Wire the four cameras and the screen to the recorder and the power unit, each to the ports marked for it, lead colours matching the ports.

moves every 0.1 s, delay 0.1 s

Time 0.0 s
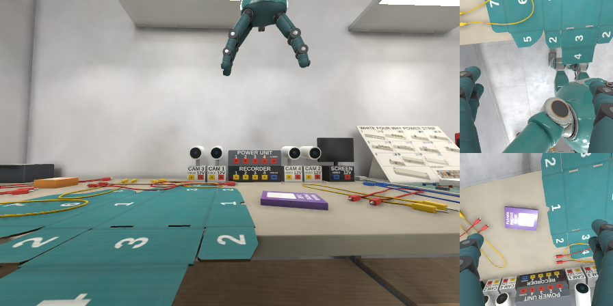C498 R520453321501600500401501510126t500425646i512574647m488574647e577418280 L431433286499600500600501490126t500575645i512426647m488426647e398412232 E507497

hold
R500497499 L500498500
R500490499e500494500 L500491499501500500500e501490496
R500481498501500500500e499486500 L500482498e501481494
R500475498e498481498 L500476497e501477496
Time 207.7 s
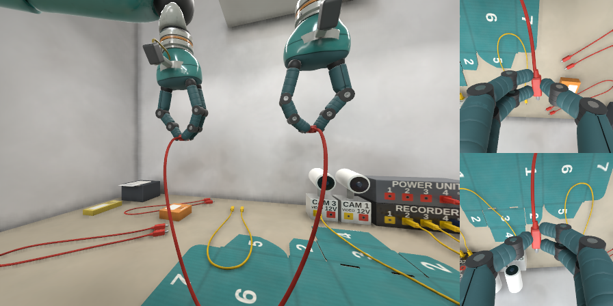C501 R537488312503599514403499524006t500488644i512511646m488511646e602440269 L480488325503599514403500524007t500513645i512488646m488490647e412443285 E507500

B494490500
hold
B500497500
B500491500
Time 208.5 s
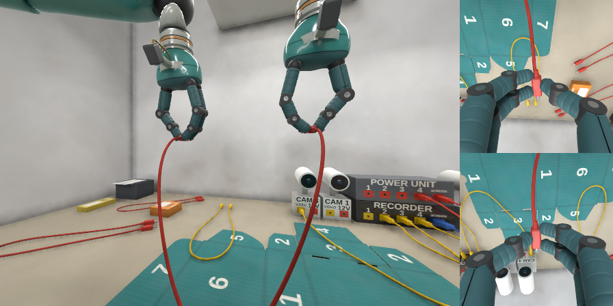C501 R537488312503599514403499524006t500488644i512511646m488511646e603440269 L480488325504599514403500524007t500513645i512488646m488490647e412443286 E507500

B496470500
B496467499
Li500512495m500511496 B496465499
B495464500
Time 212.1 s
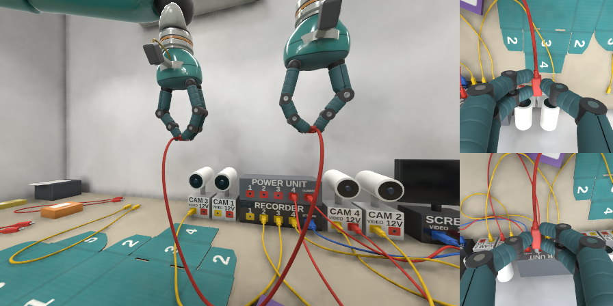C501 R537488312503599514403499524006t500488645i512511646m488511646e602440270 L480488325504599514403500524007t500513645i512488646m488490647e411443286 E507500

hold
hold
hold
hold
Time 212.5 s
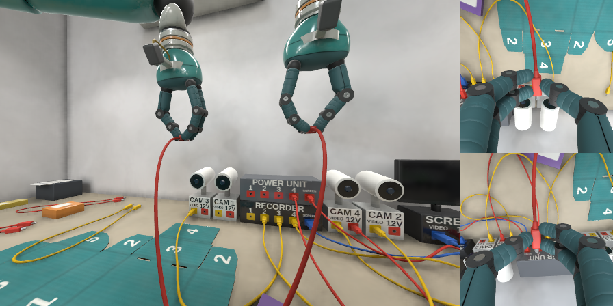C501 R537488312503599514403499524006t500488645i512511646m488511646e601440269 L480488325503599514403500524007t500513645i512488646m488490647e411443286 E507500

hold
hold
hold
hold
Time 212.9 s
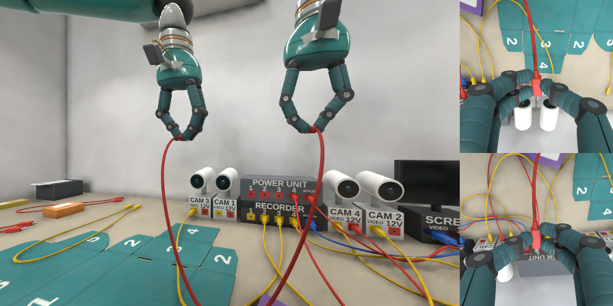C501 R537488312503599514403499524006t500488645i512511646m488511646e601440270 L480488325504599514403500524007t500513645i512488646m488490647e411443286 E507500

hold
hold
R499508508 L500512508500501500500
R499517518 L500525517501502500500
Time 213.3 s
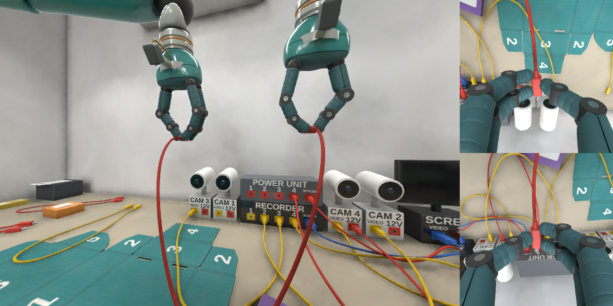C501 R537488312503599514403499524006t500488645i512511646m488511646e601440270 L480488325504599514403500524007t500513645i512488646m488490647e411443286 E507500

R498525527 L499536524502502500500
R498529531500499500500 L499541529502502499500
R498531531 L500545530502503499500
R499532531 L500546529502503499500i500513494m500513495e507522509
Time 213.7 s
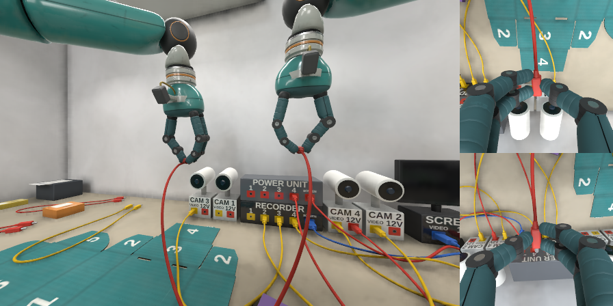C501 R536500324503599513403500523006t500488645i512511646m488511646e596448276 L480505337505599516404500527007t500513645i512488646m488490647e413454291 E507500

R499532530 L500545529502502499500t500484493i500515493m500514494e508521508
R499533530 L500546529502502499500t500482491i500516492m500516493e510523509
R499535529500499500500 L501548528502502500500t500481491i500517492
R500534527e485518510 L502545526502502500500
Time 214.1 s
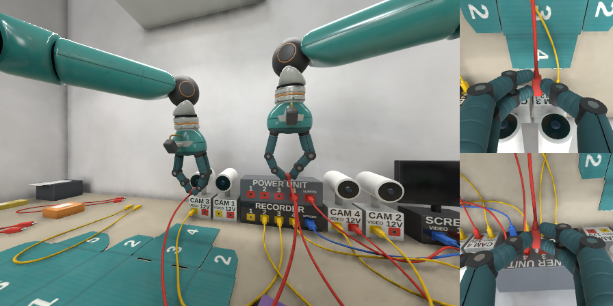C501 R535515337503599513403500523006t500488645i512511646m488511646e590457282 L479526350506598518405500531006t500513645i512489646m488490647e418465295 E507500

R501529521 L502537522502502499500
R501523515 L501531516
R501518509 L501522510
R501512506 L501514507t500486494i500512495m500512495
